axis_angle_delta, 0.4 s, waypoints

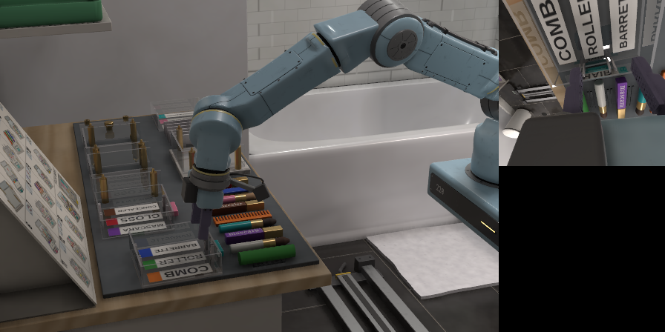R 742 106 72, 16 1 -99, -1 -100 -1, 54. Base. Camera 966 1194 665, -25 -88 -39, -96 28 -1

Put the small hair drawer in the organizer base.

position: -3.8 1.0 0.2; rotation: -0.24 -0.23 0.94 1.8
